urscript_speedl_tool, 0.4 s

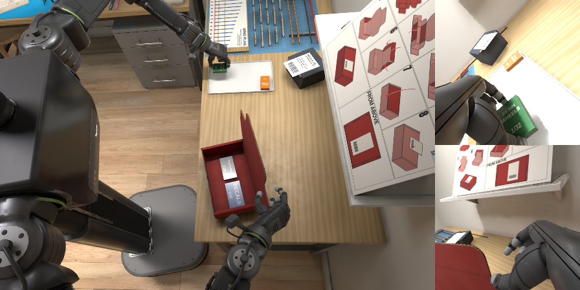R 60 671 184, -10 57 81, 98 -11 19, 19, tips 13 17 104, 13 61 105, 5 37 62, -8 34 56, -18 33 50. L -75 859 761, 1 100 0, -100 1 2, 34, tips 13 -6 105, 12 -69 105, 5 -37 57, -8 -33 51, -18 -33 46. Base. Camera 1723, -9 90 43, 99 10 0

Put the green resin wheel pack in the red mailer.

speedl(in_tool([0.000, -0.001, 0.000, 0.00, 0.00, 0.00]), a=5) # right
rq_move(194) # right
set_thumb([0.000, 0.000, 0.000]) # right
set_index([0.000, 0.000, 0.000]) # right
set_middle([0.000, 0.000, 0.000]) # right
set_ring([0.000, 0.000, 0.000]) # right
set_little([0.000, 0.000, 0.000]) # right
speedl(in_tool([0.208, 0.005, -0.069, -0.01, 0.00, 0.01]), a=5) # left
rq_move(194) # left
set_thumb([0.000, 0.000, 0.000]) # left
set_index([0.000, 0.000, 0.000]) # left
set_middle([0.000, 0.000, -0.006]) # left
set_ring([0.000, 0.000, -0.004]) # left
set_little([-0.001, -0.003, -0.005]) # left
set_base([0.000, 0.000, 0.000])
